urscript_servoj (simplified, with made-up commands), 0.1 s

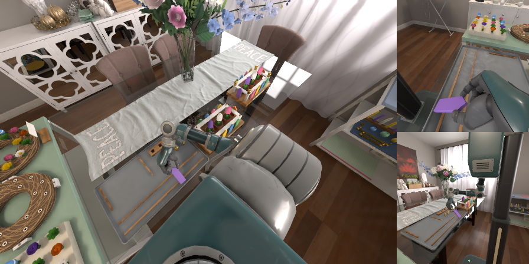R joints 5 26 -21 101 71 -98 -44, 301 -81 90, -52 1 -86, 10 99 -5, 17, tips 16 24 125, 15 68 125, 6 44 69, -10 40 61, -21 40 55. Torso joints 811. Base. Head -46 60. Camera 99 -51 755, 34 -36 -87, -72 -69 0
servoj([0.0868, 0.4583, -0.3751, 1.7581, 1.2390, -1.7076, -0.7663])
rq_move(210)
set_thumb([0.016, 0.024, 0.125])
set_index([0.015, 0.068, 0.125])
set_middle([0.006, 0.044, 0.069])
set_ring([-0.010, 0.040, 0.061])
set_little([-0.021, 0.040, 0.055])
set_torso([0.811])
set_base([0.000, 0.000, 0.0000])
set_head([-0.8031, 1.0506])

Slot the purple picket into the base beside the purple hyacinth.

servoj([0.0036, 0.5131, -0.3420, 1.9213, 1.1425, -1.6545, -0.6330])
rq_move(250)
set_thumb([0.017, 0.038, 0.122])
set_index([0.017, 0.055, 0.122])
set_middle([0.006, 0.044, 0.066])
set_ring([-0.010, 0.040, 0.059])
set_little([-0.021, 0.040, 0.054])
set_base([0.000, 0.000, -0.0001])
